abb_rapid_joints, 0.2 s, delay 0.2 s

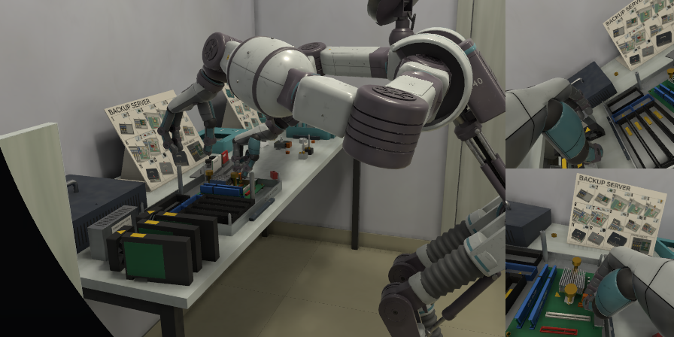R joints 125 26 -106 127 37 -82 131, 624 104 840, 12 33 -94, 97 -23 4, 0, tips 21 47 152, 25 67 155, 9 56 79. L joints 142 93 -94 127 77 -71 35, 591 459 1016, 1 0 -100, -100 1 -1, 63, tips 22 -17 153, 30 -99 154, 6 -100 154. Torso joints 338. Base. Camera -33 1528 1325, 38 -88 -29, -92 -39 -4
T_ROB_R: MoveAbsJ [124.6,25.8,-106.3,126.9,36.9,-81.6,130.9], vmax, fine, tool0;
T_ROB_R: g_MoveTo 0.0;
T_ROB_R: Set_thumb [20.7,46.9,152.4];
T_ROB_R: Set_index [24.8,66.5,154.8];
T_ROB_R: Set_middle [8.9,56.0,78.8];
T_ROB_L: MoveAbsJ [141.9,93.5,-94.4,126.5,76.8,-70.7,34.8], vmax, fine, tool0;
T_ROB_L: g_MoveTo 62.5;
T_ROB_L: Set_thumb [21.5,-16.5,153.1];
T_ROB_L: Set_index [30.2,-99.3,154.4];
T_ROB_L: Set_middle [5.7,-99.6,154.1];
Set_torso [337.9];
Set_base [0.0,0.0,0.0];

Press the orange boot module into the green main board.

T_ROB_R: MoveAbsJ [123.6,25.9,-106.8,126.6,35.4,-81.2,131.0], vmax, fine, tool0;
T_ROB_R: Set_thumb [27.5,79.0,138.3];
T_ROB_R: Set_index [31.6,34.2,138.3];
T_ROB_R: Set_middle [8.9,56.1,78.8];
T_ROB_L: Set_thumb [21.4,-16.6,153.1];
T_ROB_L: Set_index [30.6,-98.7,154.4];
T_ROB_L: Set_middle [5.7,-99.7,154.1];
Set_base [0.1,-0.1,0.0];
